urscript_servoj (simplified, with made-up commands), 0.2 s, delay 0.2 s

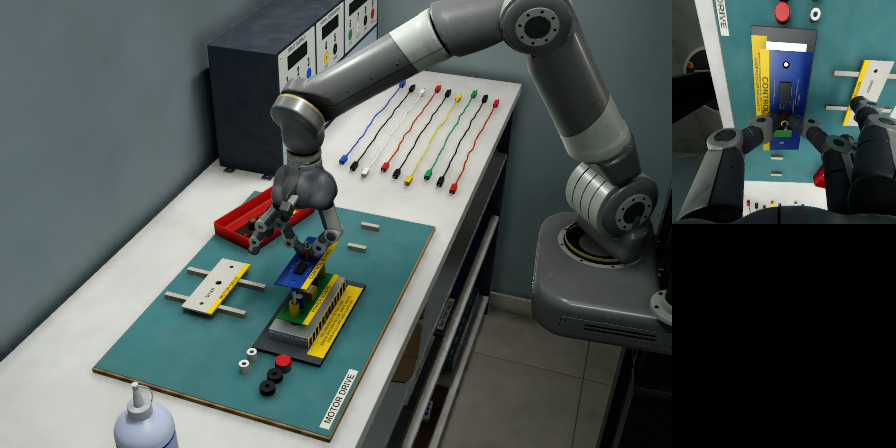R joints -34 24 -27 103 -5 66 -10, 575 115 176, 0 0 -100, 100 -10 0, 5, tips 0 -15 176, 30 95 176, 0 14 178, -30 95 176. Torso joints 860. Base. Camera 207 1214 992, 23 -80 -55, -96 -27 -1
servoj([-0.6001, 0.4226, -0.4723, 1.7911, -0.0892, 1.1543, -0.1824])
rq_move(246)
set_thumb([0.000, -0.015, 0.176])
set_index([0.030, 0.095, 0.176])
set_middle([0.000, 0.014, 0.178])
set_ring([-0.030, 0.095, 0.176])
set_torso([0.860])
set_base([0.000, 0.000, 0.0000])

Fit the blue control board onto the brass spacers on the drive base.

servoj([-0.5973, 0.4304, -0.4689, 1.7969, -0.0793, 1.1388, -0.1809])
rq_move(255)
set_thumb([0.000, -0.008, 0.173])
set_index([0.030, 0.096, 0.176])
set_middle([0.000, 0.002, 0.174])
set_ring([-0.030, 0.096, 0.176])
set_base([0.000, 0.000, -0.0002])
